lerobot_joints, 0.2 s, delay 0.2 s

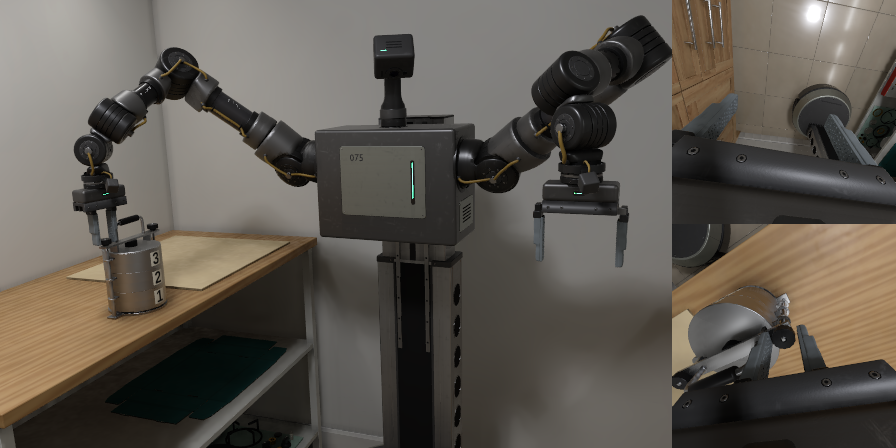R joints -28 139 -1 94 -48 39 -139, 464 -566 1046, 0 0 -100, 99 -17 0, 33. L joints -27 132 25 105 -70 33 130, 452 475 1083, 0 0 -100, 0 -100 0, 110. Torso joints 696. Base. Camera 1528 587 1368, -87 -45 -21, -45 89 -4
{"right_j1.pos": -27.6, "right_j2.pos": 138.7, "right_j3.pos": -1.3, "right_j4.pos": 94.5, "right_j5.pos": -47.9, "right_j6.pos": 38.7, "right_j7.pos": -138.5, "right_grip.pos": 30, "left_j1.pos": -26.6, "left_j2.pos": 132.1, "left_j3.pos": 24.9, "left_j4.pos": 105.4, "left_j5.pos": -70.4, "left_j6.pos": 33.0, "left_j7.pos": 130.3, "left_grip.pos": 100, "t1.pos": 695.7, "forward.pos": 0.0, "left.pos": 0.0, "turn_left.pos": 0.0}

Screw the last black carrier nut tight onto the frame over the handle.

{"right_j1.pos": -27.5, "right_j2.pos": 139.4, "right_j3.pos": -2.5, "right_j4.pos": 94.5, "right_j5.pos": -46.4, "right_j6.pos": 39.2, "right_j7.pos": -143.7, "right_grip.pos": 9, "left_j1.pos": -26.6, "left_j2.pos": 132.2, "left_j3.pos": 24.9, "left_j4.pos": 105.4, "left_j5.pos": -70.4, "left_j6.pos": 33.1, "left_j7.pos": 130.3, "left_grip.pos": 100, "t1.pos": 695.6, "forward.pos": 0.1, "left.pos": 0.0, "turn_left.pos": 0.0}
